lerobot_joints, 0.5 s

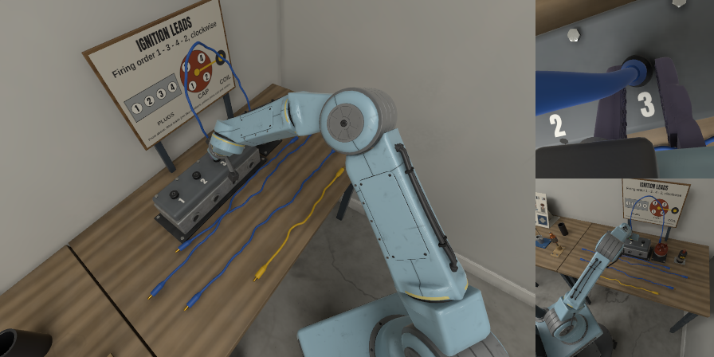R joints -3 50 36 84 -71 26 38, 705 298 145, 55 31 -78, 48 -88 0, 22. Torso joints 495. Base. Camera 123 258 711, 60 -13 -79, -29 -95 -6
{"j1.pos": -3.2, "j2.pos": 49.7, "j3.pos": 35.8, "j4.pos": 84.2, "j5.pos": -70.6, "j6.pos": 25.5, "j7.pos": 38.0, "grip.pos": 30, "t1.pos": 495.5, "forward.pos": 0.0, "left.pos": 0.0, "turn_left.pos": 0.0}

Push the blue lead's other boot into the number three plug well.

{"j1.pos": 2.3, "j2.pos": 45.7, "j3.pos": 41.1, "j4.pos": 89.1, "j5.pos": -67.1, "j6.pos": 30.6, "j7.pos": 26.5, "grip.pos": 61, "t1.pos": 495.4, "forward.pos": 0.1, "left.pos": 0.2, "turn_left.pos": 0.0}
